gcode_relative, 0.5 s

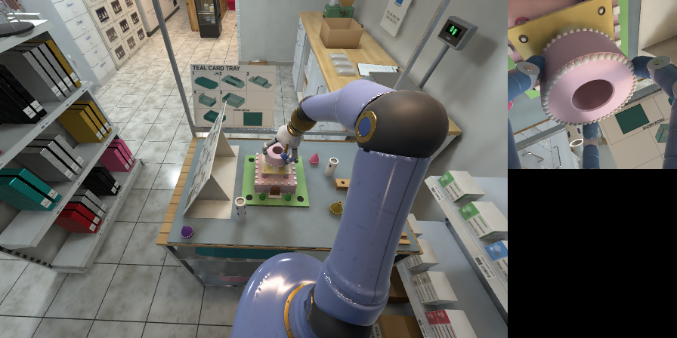R 581 79 198, 27 28 -92, 65 66 39, 88, tips 0 -56 147, 45 23 146, -45 23 146. Base. Camera 17 154 757, 64 2 -77, 3 -100 0

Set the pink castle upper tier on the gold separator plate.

G91 G1 X0.7 Y0.0 Z-10.0 A-1.0 B0.0 C0.0 S73.3
M100 (thumb) 0.0 1.2 -0.9
M100 (middle) -0.1 -0.9 0.8
